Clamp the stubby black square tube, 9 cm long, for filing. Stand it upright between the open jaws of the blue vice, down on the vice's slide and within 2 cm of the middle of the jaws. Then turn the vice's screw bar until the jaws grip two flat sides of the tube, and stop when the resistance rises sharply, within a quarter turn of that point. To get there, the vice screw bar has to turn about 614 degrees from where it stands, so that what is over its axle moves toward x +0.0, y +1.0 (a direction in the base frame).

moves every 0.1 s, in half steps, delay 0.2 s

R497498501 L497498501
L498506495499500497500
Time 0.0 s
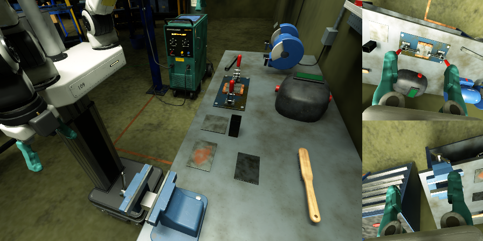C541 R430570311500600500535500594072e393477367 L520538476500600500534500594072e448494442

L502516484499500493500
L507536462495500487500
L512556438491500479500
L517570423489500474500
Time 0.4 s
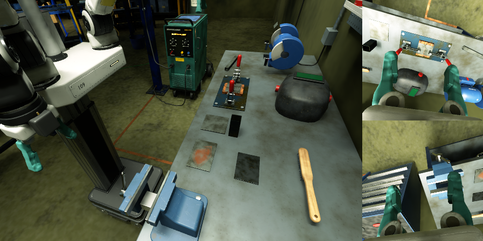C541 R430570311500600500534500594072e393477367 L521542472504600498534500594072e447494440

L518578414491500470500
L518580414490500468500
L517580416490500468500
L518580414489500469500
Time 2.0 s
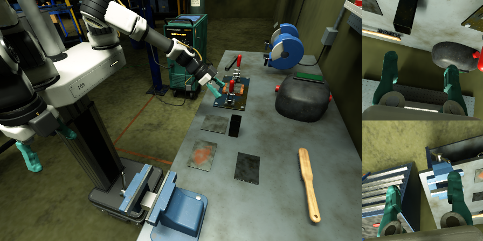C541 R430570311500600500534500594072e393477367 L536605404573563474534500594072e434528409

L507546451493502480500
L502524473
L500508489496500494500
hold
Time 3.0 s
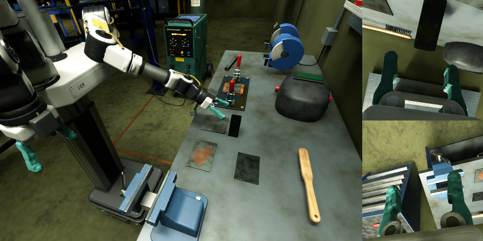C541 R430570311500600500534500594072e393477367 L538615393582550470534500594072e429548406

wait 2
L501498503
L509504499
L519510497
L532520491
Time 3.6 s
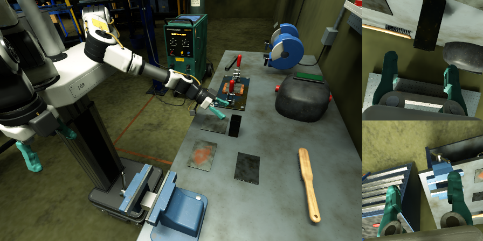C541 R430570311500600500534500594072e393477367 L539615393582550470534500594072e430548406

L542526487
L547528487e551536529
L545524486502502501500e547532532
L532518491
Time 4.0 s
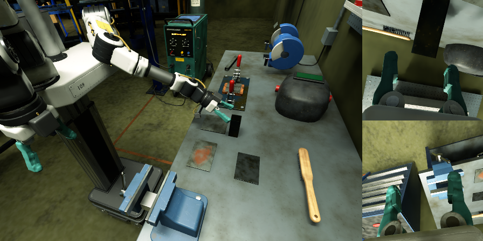C541 R430570311500600500534500594072e393477367 L546619391582550471534500594072e438553411

L518510494
L507502499498500499500
hold
hold
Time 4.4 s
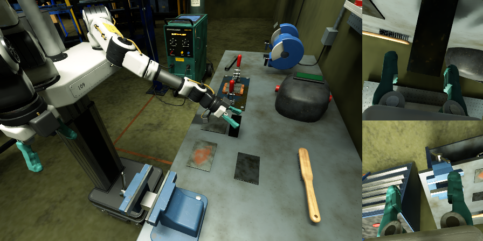C541 R430570311500600500534500594072e393477367 L552623389581550470535499594072e443557414

L499498502500500500460
L499498502500500500460
L498498504500500500460
hold
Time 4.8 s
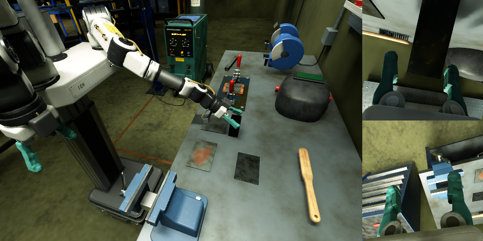C541 R430570311500600500534500594072e393477367 L552623388581550471534500594072e443557415

L498498504500500500460
L499498502500500500490
L499496502500500500490
R498502499496500498500 L499486502500500500490
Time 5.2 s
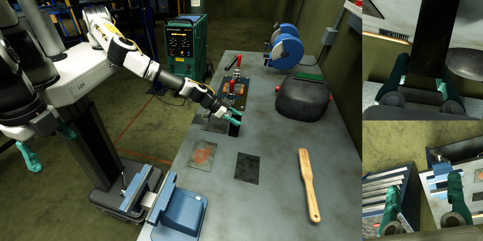C541 R430570311500600500534500594072e393477367 L552623389581550471534499594039e443557415

R500508496490502498500 L499470502
R497518490482502497500 L497446501
R497524486476502495500 L494424498498502499500
R497530481471502490500 L487408490498506499500
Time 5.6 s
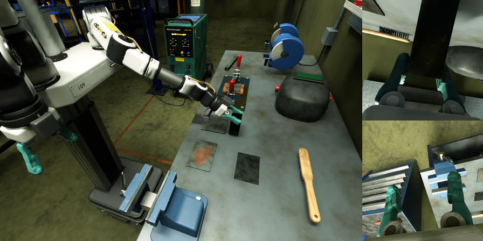C541 R430572309501600494535505593072e393477368 L552618389581550471534499594039e442552413

R499530482470502490500 L479404483500510500500
R500528485470500488500 L469406470500516500500e480418490
R501528487471498486500 L460414460500522500500e479426494
R502526490475496483500 L450436449500530500500e474446494
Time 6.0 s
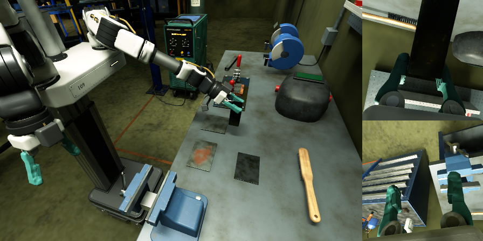C541 R430579305507597476537520591072e393477368 L548601385579550465540500591039e439536410

R504526491475494481500 L438456440500536500500
R505524493477494482500 L431474431500540500500
R506524496478492480500 L426482427500542500500
R507524499481492477500 L425486424499544502500e479490494
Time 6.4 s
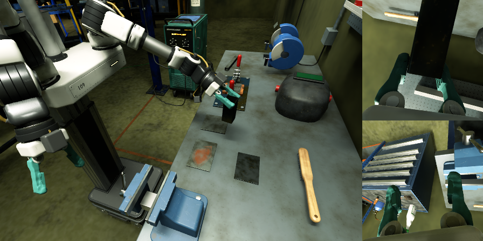C541 R431584303518590461537531588072e395478367 L537591373570550449560499580039e433526409

R506522500482492475500 L423488425499544502500e479492494
R507520505485490474500 L421488424498544499500
R510520508485488472460 L420488426498544499500
R511520511489488469460 L420486426500544500500
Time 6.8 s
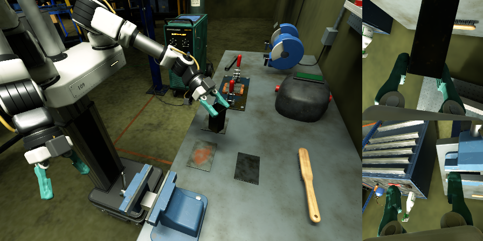C541 R433589302534581452537535586072e395480362 L522589358552551431580500560039e428524408

R512518513491488468460 L422486427500544500500e491502496
R511516515494488467460 L422488427500544500500
R512516518497488466460 L420488426500544500500
R509514519497488464468 L421488429500544500500
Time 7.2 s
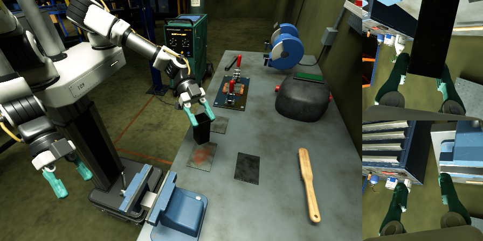C541 R435593304553569451537533587032e394484353 L507587344530551419594500535039e426524407

R509512521500488463500 L422486431497544501500
R507510525503488462500 L420486431497544501500
R509508525503488460500 L419486430500544500500e507530494
R506506526506490459500 L419486430500544500500
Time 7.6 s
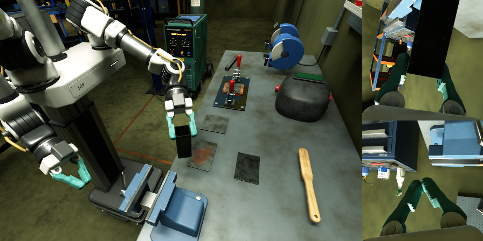C541 R438596308571554455537525589000e393491343 L492586329505550414600500506039e426525407

R505504526507490457500 L420488431500544500500
R503502525509490458500 L426488437498540499500
R503502525510492459500 L438488446498534499500
R502500520508494469500 L452490463497524501500
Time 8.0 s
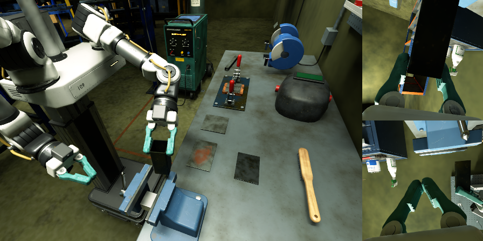C541 R439597312586534462536510593000e390501333 L477584315481551416597500478039e429532406

R499498517506496479500 L470492479499516502500
R498496510503498488500 L483494493
R498498506 L493496501500504500500
hold
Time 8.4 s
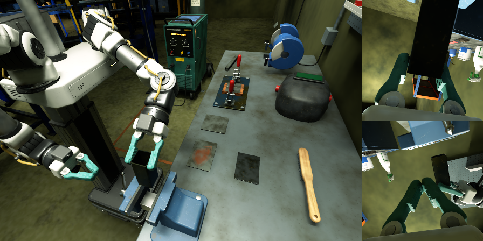C541 R439597315592521466535500594000e388508328 L471583309470551419594501466039e433538407

hold
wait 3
R498496506 L496496505
hold
hold
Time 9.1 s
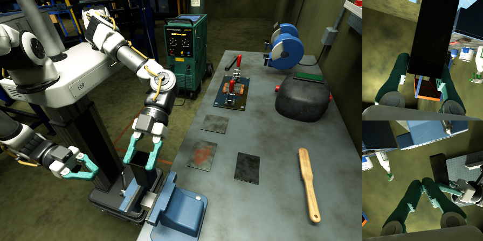C541 R439598315592521466535500594000e388508328 L471583309470550419594501465039e434538408

L498496506
hold
hold
R498500504 L498500504
R498512504e496516498 L498510504e500518500
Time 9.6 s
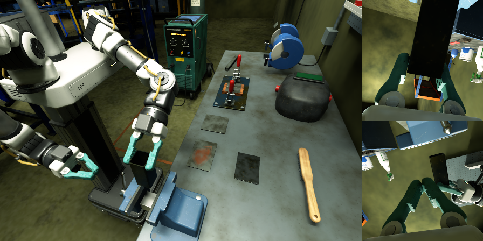C541 R439597315592521466535500594000e388508328 L470583309470550419594501465039e433538407

R498528504e496532498 L498526506e500534500
R498544504e499548497 L498544506e500546500
R499552502e502556494 L498552504e504552502
R499548502e502552496 L498548504e504550502
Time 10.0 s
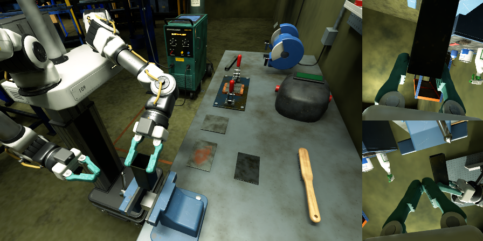C541 R439603315592521466535500594000e388514327 L470588309470550419594501465039e433543407

R498544504e501548498 L498544504e504548502
R498540504e500544500 L498540504e502546501
R497540503e500544500 L498538506e502546501
R499540502e500544500 L498538506e500544500
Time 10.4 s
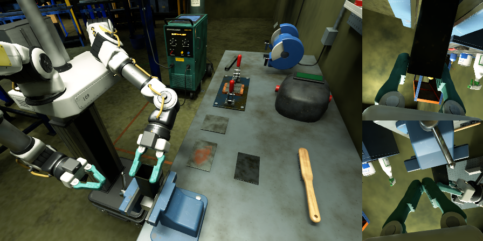C541 R439613315592521466535500594000e388523327 L471598309470550419594500465039e434552408

R499540502e500542500 L498538504e502544501
R499536502e501540503 L497536503e502542501
R498524504e499528508 L498524504e500534500
R498510504
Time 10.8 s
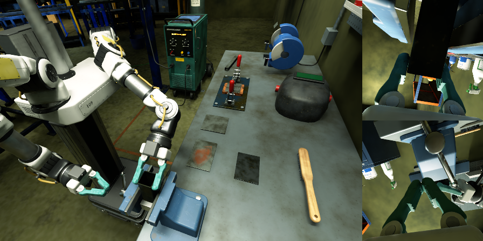C541 R439621315592521466535500594000e388532327 L470607309470550419594501465039e434561407

hold
hold
hold
hold
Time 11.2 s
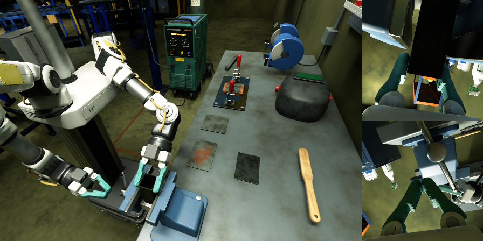C541 R439622315592521466535500594000e388533328 L470608309470550419594500465039e433563407

R508498497 L498500504500500500533
R518498492
R532496490 L498502504
R541494495
R540488508
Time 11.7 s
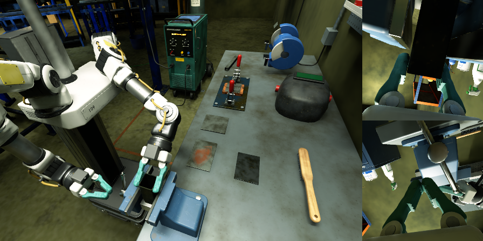C541 R442623314592521466535500594000e389533328 L470608309470550419594500465044e434563408

R532484522
R523486533
R517492542 L497494503
R516502550 L498490506
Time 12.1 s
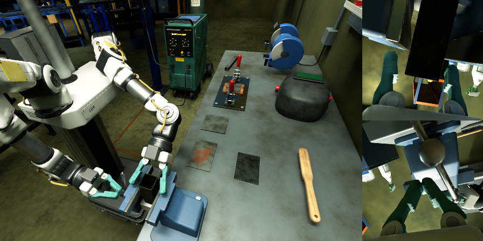C541 R449621315592521466535500594000e392531330 L471608309470550419594501465072e434563407

R521514560500498500500 L501480509
R523538566 L504458521
R522564561 L507440531
R515584538 L513430547
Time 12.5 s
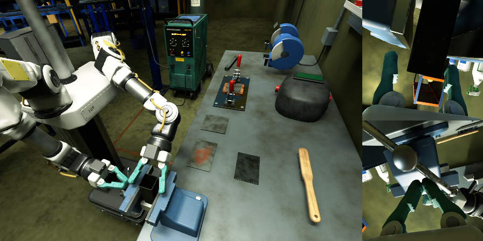C541 R452622323592521466535500594000e397536329 L471606310470550419594500465072e432560407

R502594512 L520430562
R486588475 L525438575
R474574442 L526450580
R470538416 L526456578
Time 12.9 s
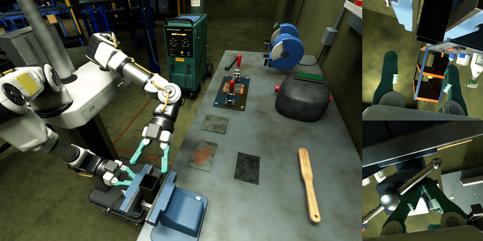C541 R455637329592520466534501594000e402553324 L474593320470550419594500466072e428547408

R466504408 L524462573e495464513
R467466411 L520470558
R474436431e469430507 L511480537
R487412462e475414518 L504488521
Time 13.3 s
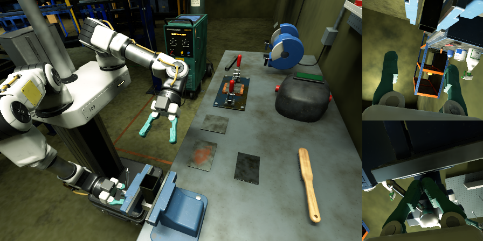C541 R450643314592521467534500594000e397553323 L480585335470550419594500466072e426539411

R499404497
R513406531
R525418560
R532456585 L497498507
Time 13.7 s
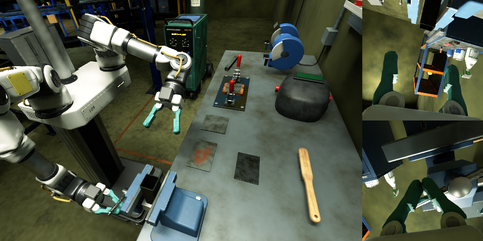C541 R448629308591522466535500594000e394536328 L481583337470550419594501465072e426537411

R537494593
R537534589
R531562573
R516584541
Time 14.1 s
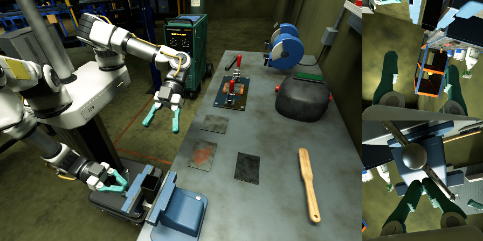C541 R453622322592521466535501594000e399535330 L480583337470550419594500465072e426537411

R501592509
R485588474
R473576444
R469540418
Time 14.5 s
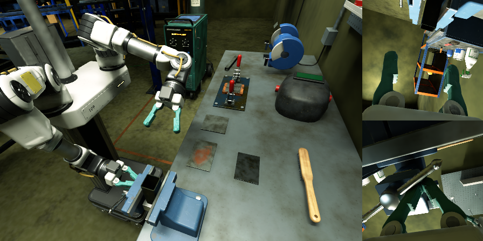C541 R457637328592520466534501594000e404552326 L481583338470550419594500465072e426537411

R466504408 L498498499
R470466410 L499498502
R476436427
R487412462e473412517
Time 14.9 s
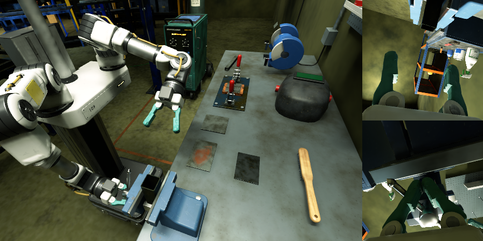C541 R451643314592521467534500594000e400553324 L481583338470550419594501465072e426538411

R499404493
R505416513 L498496506
R508434523
R507468520
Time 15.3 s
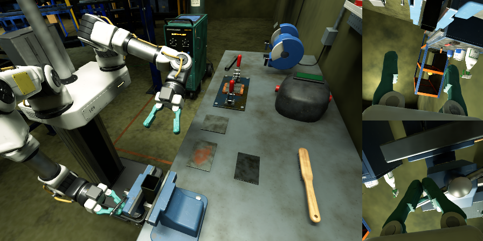C541 R449629307592522466534500594000e396536328 L481583337470551419594501465072e426537411

R504488510
hold
hold
hold
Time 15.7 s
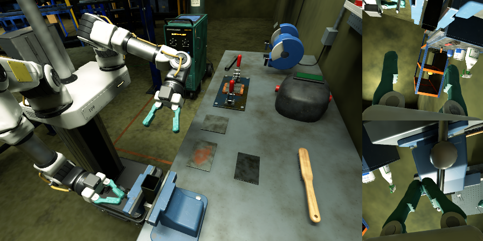C541 R450623310592521466534500594000e396533330 L480583338470550419594501465072e426537411

R500496504
R501492507
R504490510
R505488513
R507490516
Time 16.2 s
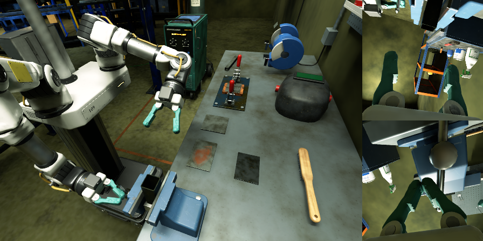C541 R451623310592521466535500594000e397533330 L480583337470550419594501465072e426537411

R506490518
R506490518
R506490518
R506492518
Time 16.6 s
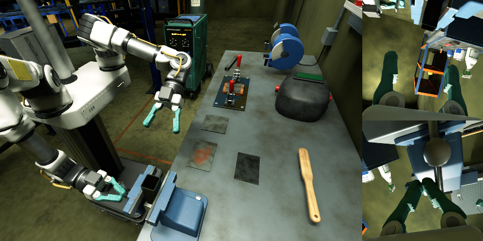C541 R451621312592521466535500594000e397532331 L480583338470550419594501465072e426537411

R499498502
hold
hold
hold
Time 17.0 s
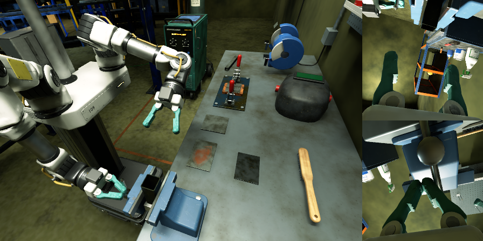C541 R452621313592521466534500594000e397532331 L480583338470550419594501465072e426537411

hold
hold
R491500496 L498498504
R481502492
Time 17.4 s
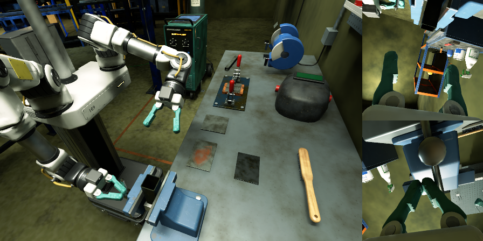C541 R452621312592521466534500594000e397532331 L481583338470550419594501465072e426538411

R458502498
R435502510498500499540
R414500525498500499540
R403500536500500500540
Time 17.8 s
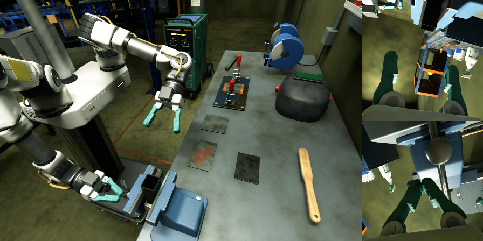C541 R446622312592521466534500594000e394532330 L481583338470550419594501465072e426537411

R412498535501500498540
R432498528501500498540
R461500516500500500540 L499498502
R486498507500500500531
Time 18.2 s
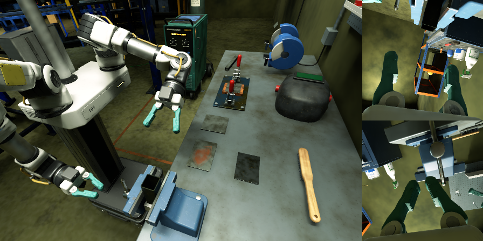C541 R429622317592521466535500594034e388533328 L480583338470550419594501465072e426538411

hold
hold
hold
hold
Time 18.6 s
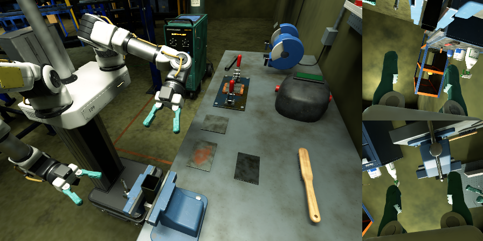C541 R426622319592521466535500594072e387533328 L481583338470550419594501465072e426538411

hold
hold
hold
hold
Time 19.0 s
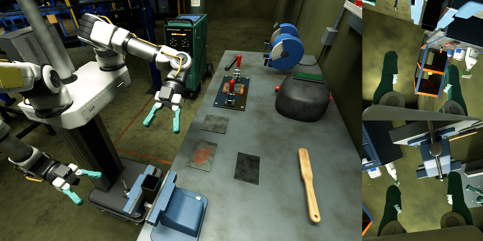C541 R426622319592521466535500594072e387533328 L481583338470550419594501465072e426538411

hold
hold
hold
hold
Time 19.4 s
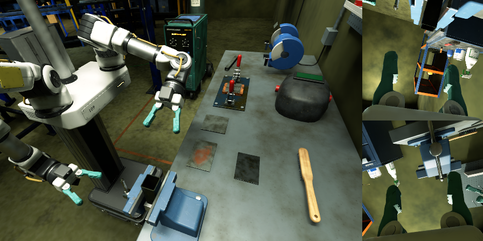C541 R426622319592521466535500594072e387533328 L481583338470550419594501465072e426538411

done
